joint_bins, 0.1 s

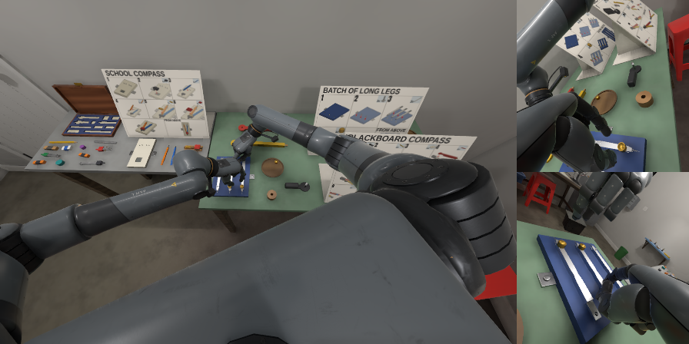R joints 33 34 -39 70 93 -71 -83, 542 -134 20, -2 15 -99, -14 98 15, 0, tips 35 77 94, 29 110 120, 6 40 65, -13 38 59. L joints 50 44 -83 115 50 -38 13, 409 -62 97, -6 -5 -100, -25 97 -3, 10, tips 17 -28 124, 25 -65 125, 6 -44 75, -13 -41 67. Torso joints 740. Base. Head -24 61. Camera 109 -26 696, 44 -19 -88, -40 -92 0

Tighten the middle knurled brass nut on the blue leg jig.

128 128 128 128 128 128 128 0 128 128 128 128 128 128 128 128 128 128 128 128 124 130 132 128 123 124 130 26 128 128 128 128 128 128 128 128 128 128 128 128 128 128 128 128 128 128
